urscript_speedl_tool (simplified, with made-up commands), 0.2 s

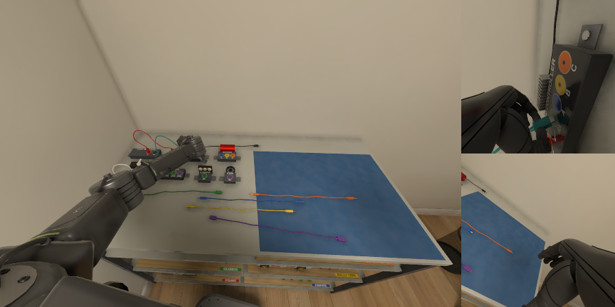R 472 313 112, 0 100 0, 21 0 98, 81, tips 13 -10 103, 18 89 104, 3 90 105, -11 90 102, -24 88 86. L -240 581 583, -70 71 8, -9 3 -100, 3, tips 15 -27 90, 15 -49 92, 5 -37 57, -8 -35 50, -18 -34 46. Base. Head 13 46. Camera 622, 0 72 70, 100 0 0

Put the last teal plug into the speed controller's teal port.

right: speedl(in_tool([0.000, 0.000, 0.000, 0.00, 0.00, 0.00]), a=5)
right: rq_move(0)
right: set_thumb([0.000, 0.000, 0.000])
right: set_index([0.000, 0.000, 0.000])
right: set_middle([0.000, 0.000, 0.000])
right: set_ring([0.000, 0.000, 0.000])
right: set_little([0.000, 0.000, 0.000])
left: speedl(in_tool([0.016, -0.003, -0.023, 0.00, 0.00, 0.00]), a=5)
left: rq_move(254)
left: set_thumb([0.000, -0.005, -0.005])
left: set_index([0.004, 0.009, -0.008])
left: set_middle([0.000, 0.000, 0.000])
left: set_ring([0.000, 0.000, -0.005])
left: set_little([-0.001, -0.005, -0.005])
set_base([0.000, 0.000, 0.00])
set_head([0.00, 0.00])
